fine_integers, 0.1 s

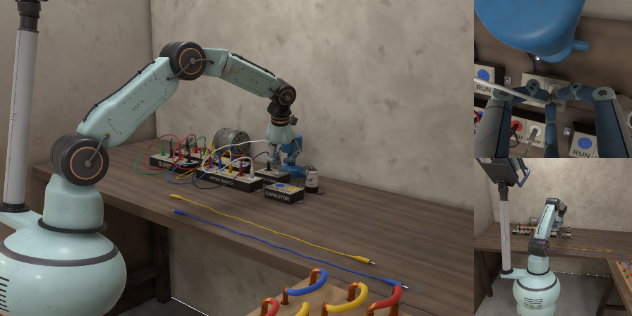R 630 -121 68, 22 16 -96, -35 -91 -24, 15, tips 0 -15 131, 15 8 133, -14 4 132. Base. Camera -757 -1166 560, 72 64 -26, 66 -75 -1
63019,-12050,6780,-28677,5625,-2802,1502,0,-1485,13098,1521,786,13264,-1403,388,13153,0,0,0

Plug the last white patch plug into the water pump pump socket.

62893,-12264,7034,-30334,5671,-802,1604,0,-1571,13201,1473,779,13267,-1403,788,13253,-1,-1,1
